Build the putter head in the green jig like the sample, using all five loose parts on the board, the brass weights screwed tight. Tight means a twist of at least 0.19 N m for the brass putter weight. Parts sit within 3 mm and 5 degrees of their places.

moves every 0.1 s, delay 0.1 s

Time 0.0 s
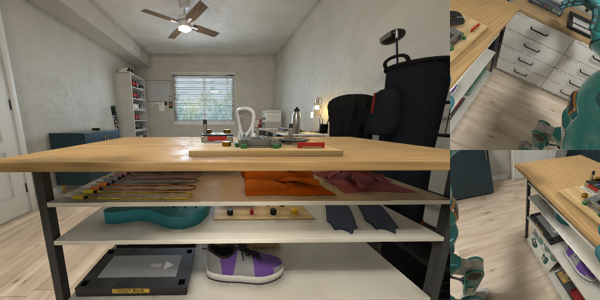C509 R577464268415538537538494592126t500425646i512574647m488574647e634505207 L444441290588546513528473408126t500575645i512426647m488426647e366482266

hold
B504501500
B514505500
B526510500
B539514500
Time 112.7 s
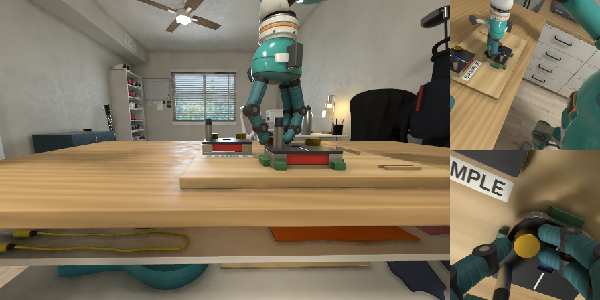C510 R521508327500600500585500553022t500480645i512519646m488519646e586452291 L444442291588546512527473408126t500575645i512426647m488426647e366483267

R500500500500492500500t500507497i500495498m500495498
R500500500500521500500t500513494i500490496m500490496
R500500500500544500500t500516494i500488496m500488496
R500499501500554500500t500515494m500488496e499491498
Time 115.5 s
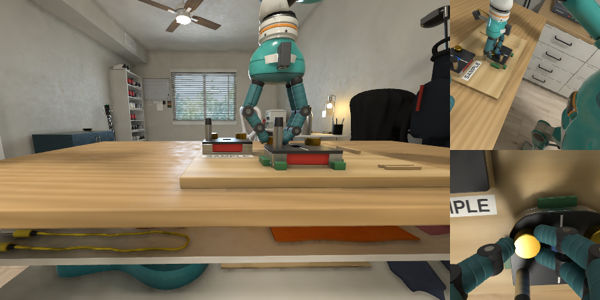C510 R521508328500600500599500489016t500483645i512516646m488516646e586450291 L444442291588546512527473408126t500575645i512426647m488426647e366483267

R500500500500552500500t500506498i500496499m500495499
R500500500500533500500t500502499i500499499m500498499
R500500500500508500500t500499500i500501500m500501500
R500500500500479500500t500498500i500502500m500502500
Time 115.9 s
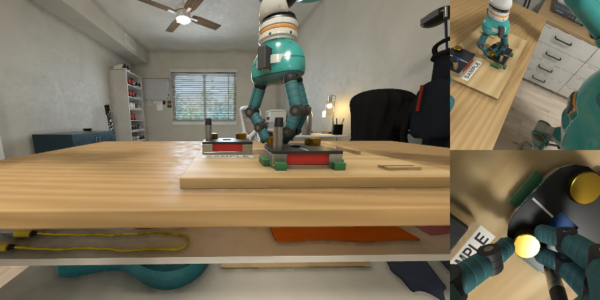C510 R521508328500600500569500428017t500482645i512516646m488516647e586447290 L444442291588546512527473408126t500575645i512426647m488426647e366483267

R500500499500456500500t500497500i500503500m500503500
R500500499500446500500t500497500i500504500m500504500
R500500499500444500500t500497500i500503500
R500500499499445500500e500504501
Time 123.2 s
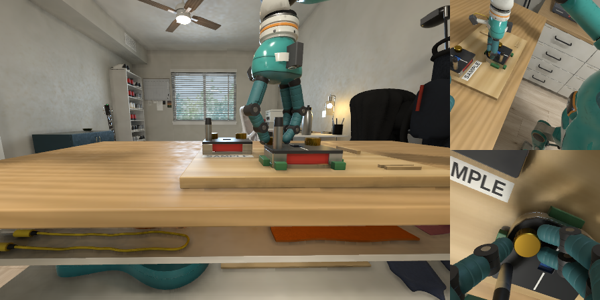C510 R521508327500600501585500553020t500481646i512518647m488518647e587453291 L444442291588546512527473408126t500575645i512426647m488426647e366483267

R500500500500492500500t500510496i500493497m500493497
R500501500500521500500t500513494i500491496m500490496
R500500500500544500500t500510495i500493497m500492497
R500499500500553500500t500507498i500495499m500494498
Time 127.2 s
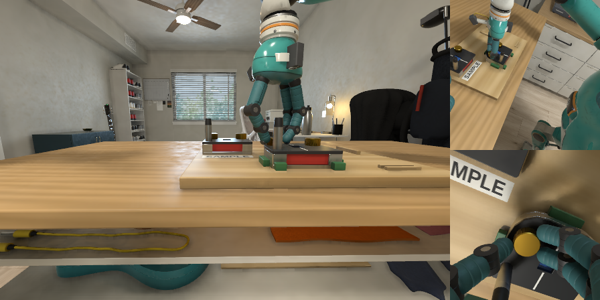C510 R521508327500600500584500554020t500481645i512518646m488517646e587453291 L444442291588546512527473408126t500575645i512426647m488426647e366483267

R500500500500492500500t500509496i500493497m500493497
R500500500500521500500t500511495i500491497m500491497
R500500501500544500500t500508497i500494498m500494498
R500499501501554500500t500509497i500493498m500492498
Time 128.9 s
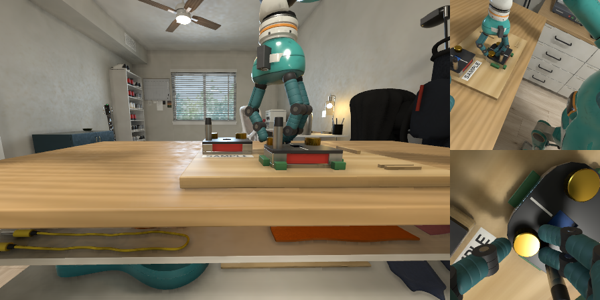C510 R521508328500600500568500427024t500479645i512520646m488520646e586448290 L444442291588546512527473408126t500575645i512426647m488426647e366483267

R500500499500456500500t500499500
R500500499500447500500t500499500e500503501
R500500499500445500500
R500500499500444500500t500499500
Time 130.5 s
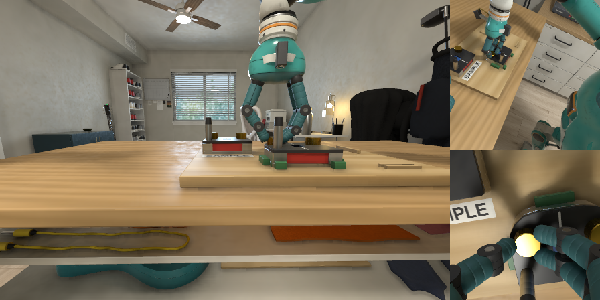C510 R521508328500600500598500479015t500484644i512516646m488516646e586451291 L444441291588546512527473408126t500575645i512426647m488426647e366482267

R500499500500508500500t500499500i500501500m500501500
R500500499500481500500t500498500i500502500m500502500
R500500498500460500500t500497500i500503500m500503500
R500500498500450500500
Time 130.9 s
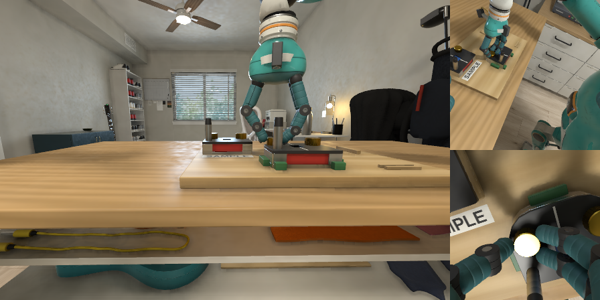C510 R521508327500600500598500481020t500481645i512518646m488518646e586450290 L444442291588546512527473408126t500575645i512426647m488426647e366483267

R501500499500449500500i500501501m500497501
R501501499500449500500i500501501
R501501499500452500500t500499500
R500500500500470500500i500501500m500495500
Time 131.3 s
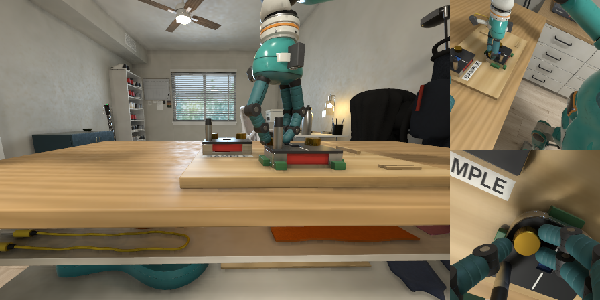C510 R522508327500600500584500554022t500480645i512520647m488516647e587453291 L444442291588546512527473408126t500575645i512426647m488426647e366483267

R500500500500489500500i500499499m500499499e500496499
Rt500507498i500494498m500494498
Rt500514495i500489496m500490495
Rt500517494i500487496m500487495
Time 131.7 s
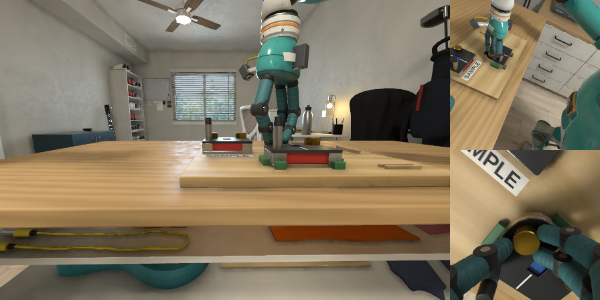C510 R522508327500600500573500569017t500482644i512518646m488514646e587452291 L444442291588546512527473408126t500575645i512426647m488426647e366482267

Rt500509497i500492498m500492497
Rt500509497i500492498
R500500501500501500500t500511496i500490497m500491497
R499500501500508500500t500514494i500488496m500488496
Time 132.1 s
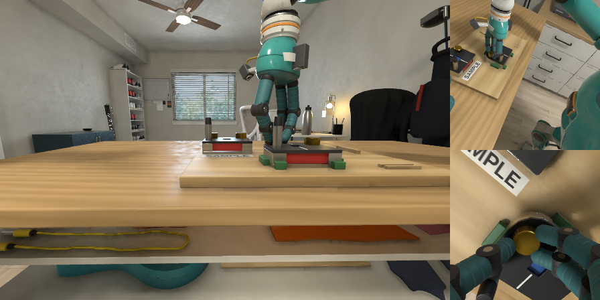C510 R522508327500600500573500568015t500483644i512517646m488513646e587453291 L444442291588546512527473408126t500575645i512426647m488426647e366482267

R499500501500515500500t500515494i500488496
R499500501500517500500t500518492i500486495m500486494
R499500501500518500500t500520491i500484494m500485493
R499500501500519500500t500522489i500482493m500483492
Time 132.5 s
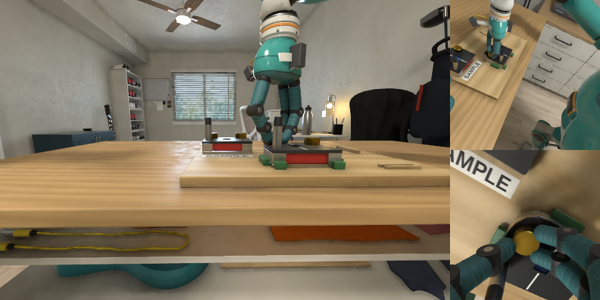C510 R521508327500600500586500552014t500483644i512516646m488512646e587452291 L444442291588546512527473408126t500575645i512426647m488426647e366482267

R499500501500519500500
R499500501500518500500
R499499501500518500500
R499499501500519500500
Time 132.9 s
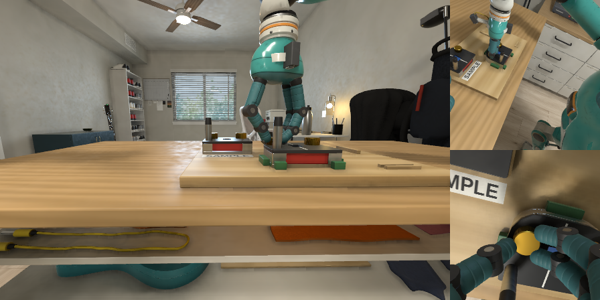C510 R521508327500600500596500527013t500484644i512516646m488512646e586452291 L444442291588546512527473408126t500575645i512426647m488426647e366482267

R499500501501519500500
R499500501501519500500
R500499502500519500500
R500500502500518500500
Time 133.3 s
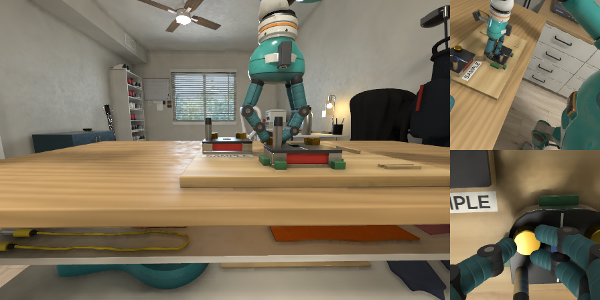C510 R521508327500600500600500495013t500484644i512517646m488512646e586451291 L444442291588546512527473408126t500575645i512426647m488426647e366482267

R500500501500518500500
R500499501500519501500
R500500502500519501500
R500500501500518500500
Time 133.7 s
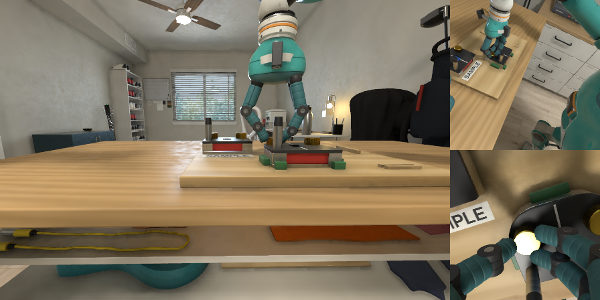C510 R521508327500600500596500471013t500484644i512516646m488512646e586450291 L444442291588546512527473408126t500575645i512426647m488426647e366482267

R500499501500518500500
R500500501500519500500e498493499
R500500501500518500500
R500500501500511500500
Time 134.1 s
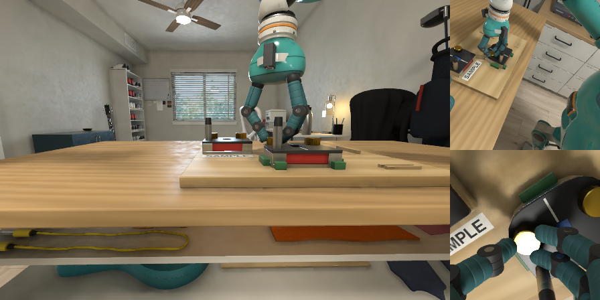C510 R521508327500600500585500447013t500484644i512517646m488512646e586449290 L444442291588546512527473408126t500575645i512426647m488426647e366482267

hold
Ri500481492
hold
Rt500516493i500485494m500488495
R500499501t500506498i500495498m500496498
Rt500499500i500501500m500501500
Rt500498500i500502500m500501500
R500500500500500500500t500497500i500503500m500502500
Rt500496500i500504500m500503500
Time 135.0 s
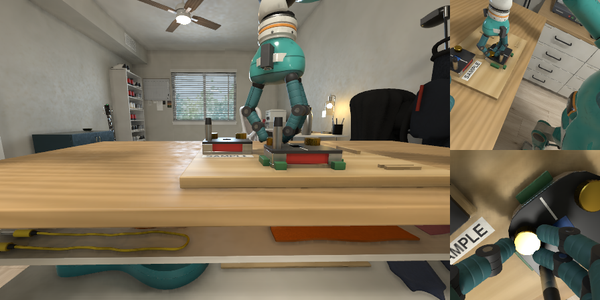C510 R521508328500600500581500442018t500482644i512519646m488515646e586448290 L444442291588546512527473408126t500575645i512426647m488426647e366483267

Rt500494501i500504500m500509500
Rt500496501m500510500
R500500500m500506500
R500499500
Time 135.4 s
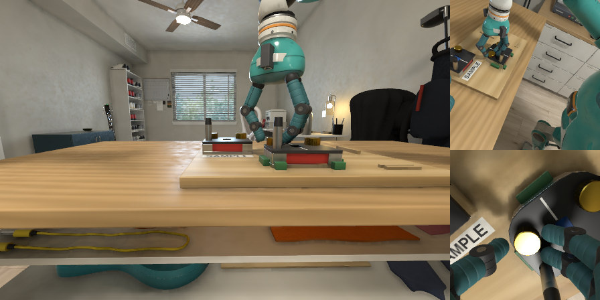C510 R521508328500600500581500442030t500477645i512523646m488523646e586448290 L444442291588546512527473408126t500575645i512426647m488426647e366483267

R500497500t500499500
R500492500
R501483499501500500500
R503475498
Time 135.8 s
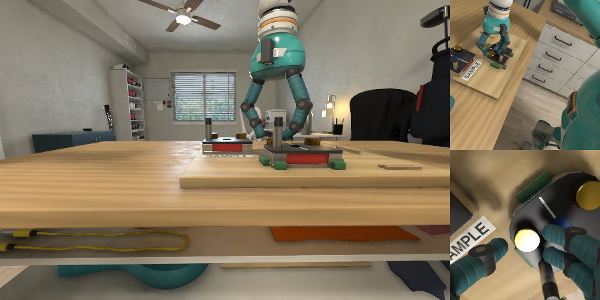C510 R521505328500600500581500442031t500476645i512523646m488524646e585447290 L444442291588546512527473408126t500575645i512426647m488426647e366483267

R507466498502500500500
R511461497503500500500t500495500i500505500m500504500
R519463495505500499500t500486500i500513500m500513500
R526469493507500499500t500481500i500519500m500518500
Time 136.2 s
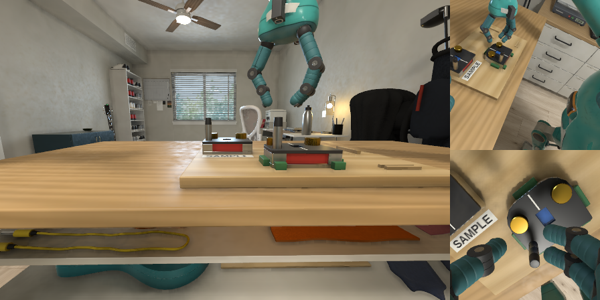C510 R525490326500600504581503442036t500473645i512526646m488526646e588441287 L444442291588546512527473408126t500575645i512426647m488426647e366483267

R533477492510500499500i500515500
R539486491511500499500
R543494489512500499500
R545499489513500499500e542501463
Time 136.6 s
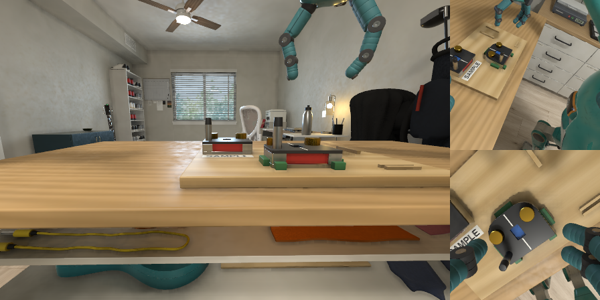C510 R540481323501598519581510443069t500456645i512542646m488542646e601436277 L444442291588546512527473408126t500575645i512426647m488426647e366483267

R547501489513500498500e541503459
R546501488513500498500e538507457
R541501489511500499500e532509459
R534501491509500499500e525508463
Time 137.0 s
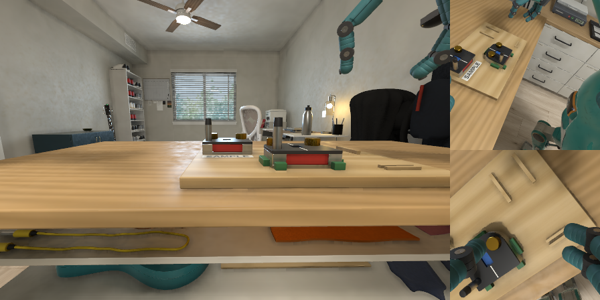C510 R562482318503591540582521446070t500456645i512543646m488542646e622439255 L444442291588546512527473408126t500575645i512426647m488426647e366483267

R524500495507500499500
R515500497504501499500
R507500498
R502500499501500500500
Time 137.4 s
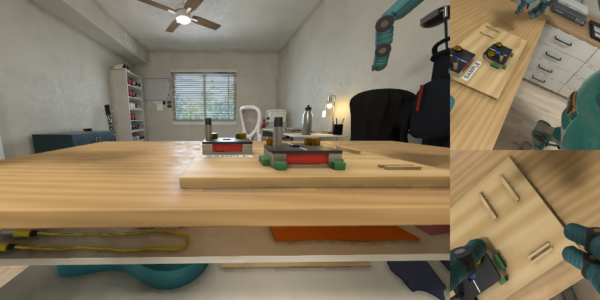C510 R569481316504588547582524448070t500456645i512543646m488542646e627441247 L444442291588546512527473408126t500575645i512426647m488426647e366483267

hold
hold
hold
hold
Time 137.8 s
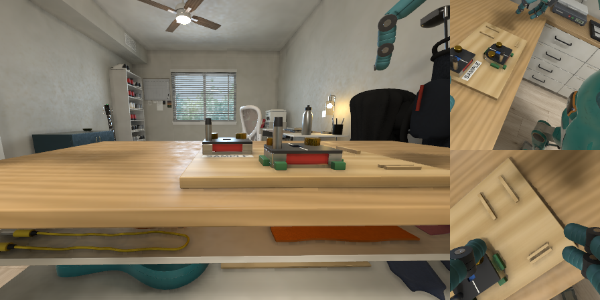C510 R570481316504588547582524448070t500456645i512543646m488542646e628441246 L444442291588546512527473408126t500575645i512426647m488426647e366483267

hold
hold
hold
hold
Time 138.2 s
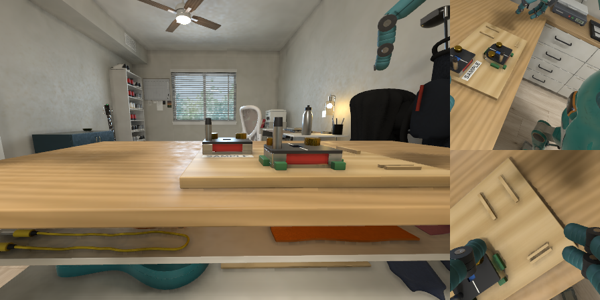C510 R570481316504588547582524448070t500456645i512543646m488542646e628441246 L444442291588546512527473408126t500575645i512426647m488426647e366483267

hold
hold
hold
hold
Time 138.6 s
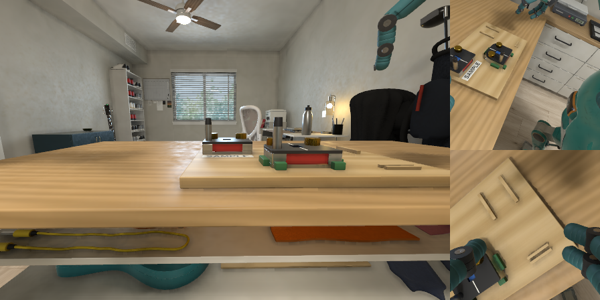C510 R570481316504588547582524448070t500456645i512543646m488542646e628441246 L444442291588546512527473408126t500575645i512426647m488426647e366483267

done
